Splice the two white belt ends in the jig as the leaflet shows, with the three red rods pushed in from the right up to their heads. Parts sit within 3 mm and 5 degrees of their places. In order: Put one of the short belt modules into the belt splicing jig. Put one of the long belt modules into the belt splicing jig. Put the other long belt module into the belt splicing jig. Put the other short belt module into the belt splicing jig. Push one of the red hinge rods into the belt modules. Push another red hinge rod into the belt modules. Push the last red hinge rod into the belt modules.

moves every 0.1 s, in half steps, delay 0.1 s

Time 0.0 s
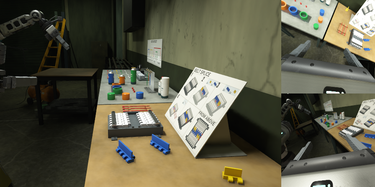C514 R421522377518516597598507480110e366565299 L397508541565575513532488406110e299498517

hold
B502500503
B506500511
B511500522
B517501534
R501500501 L499500501 B523501544
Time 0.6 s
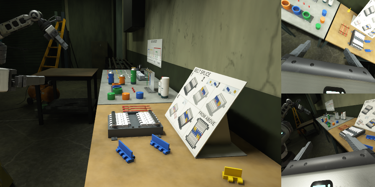C514 R425522381514516598599507485110e372565300 L394508544564575516537488408110e298498515

B528501553
B532501560
B535502567
L499502501 B537503572
R500500503 B539503575
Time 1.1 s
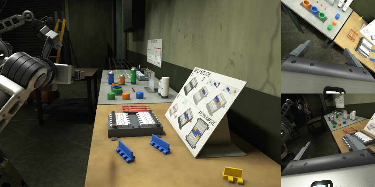C514 R445522404492516598599507507110e408565312 L378508556559575530556488418110e291498507

B540503577
B540503578
B539503576
B538502572
B535502567
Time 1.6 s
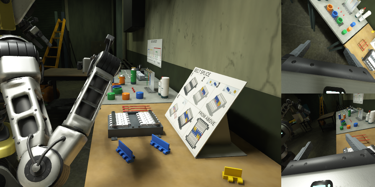C514 R462522440463516592593507536110e453565341 L353508566548575545578488438110e284499493

B532502562
R499500499 B528502554
L500500500 B523501545
B518501535
B513500525
